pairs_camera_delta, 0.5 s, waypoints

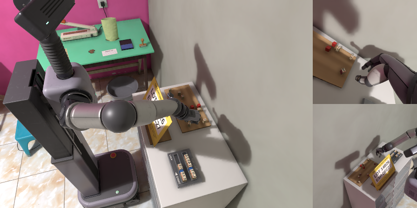R 161 76 953, 1 48 88, 100 -7 2, 12, tips 13 22 104, 13 57 106, 5 37 62, -8 34 55. Base. Camera 899, -2 -65 -76

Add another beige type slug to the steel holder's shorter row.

position x=-21 y=-148 z=+161 rotation rx=-9.7 ry=+5.6 rz=+7.2 grip=+1 thumb thumb_x=+0 thumb_y=+0 thumb_z=+0 index index_x=+0 index_y=+0 index_z=+0 middle middle_x=+0 middle_y=-1 middle_z=+0 ring ring_x=+0 ring_y=+0 ring_z=+0 | base forward=+0 left=+0 turn_left=+0.0
